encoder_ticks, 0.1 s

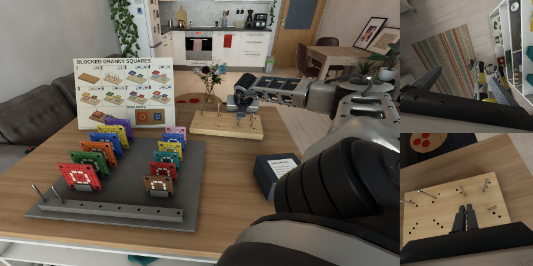R joints 117 96 -126 81 -121 59 -120, 367 -715 73, 26 -51 -82, -89 -46 0, 5. L joints 114 83 -83 127 -68 112 -132, 290 330 241, 0 0 -100, 0 -100 0, 110. Torso joints 406. Base. Head -53 34. Camera 93 -71 448, 49 -66 -56, -80 -60 0
3380,3140,611,2967,669,2721,677,5,3343,2992,1101,3492,1271,3322,551,110,406,0,0,2048,1441,2436

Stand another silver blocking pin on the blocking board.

3380,3140,611,2967,669,2722,677,26,3342,2992,1101,3492,1271,3322,551,110,406,0,0,2048,1442,2436
